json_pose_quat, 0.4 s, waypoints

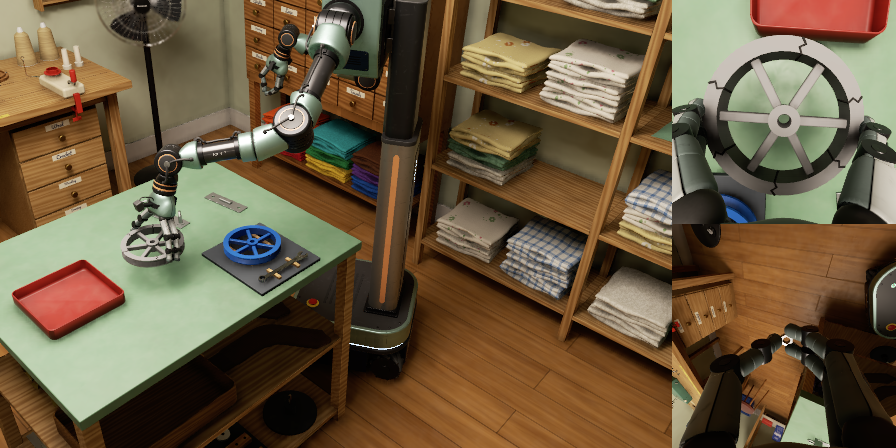R 441 -270 139, 37 -1 -93, -88 30 -36, 2, tips 0 -11 145, 12 9 147, -12 8 146. L 433 700 91, 17 30 -94, 88 -48 1, 126, tips 0 87 138, 12 -86 139, -12 -87 139. Base. Camera -304 1920 1087, 17 -81 -56, -97 -23 4
{"right": {"position": [0.441, -0.270, 0.139], "rotation": [0.151, -0.582, 0.791, -0.117], "gripper": 0.002, "thumb": [0.000, -0.011, 0.145], "index": [0.012, 0.009, 0.147], "middle": [-0.012, 0.008, 0.146]}, "left": {"position": [0.433, 0.700, 0.091], "rotation": [0.084, -0.847, -0.502, -0.153], "gripper": 0.126, "thumb": [0.000, 0.087, 0.138], "index": [0.012, -0.086, 0.139], "middle": [-0.012, -0.087, 0.139]}, "base": [0.000, 0.000, 0.000]}

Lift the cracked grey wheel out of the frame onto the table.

{"right": {"position": [0.441, -0.271, 0.138], "rotation": [0.151, -0.582, 0.791, -0.116], "gripper": 0.000, "thumb": [0.000, -0.006, 0.143], "index": [0.012, 0.006, 0.146], "middle": [-0.012, 0.003, 0.144]}, "left": {"position": [0.431, 0.707, 0.044], "rotation": [0.091, -0.843, -0.509, -0.151], "thumb": [0.000, 0.070, 0.146], "index": [0.012, -0.075, 0.144], "middle": [-0.012, -0.074, 0.145]}}
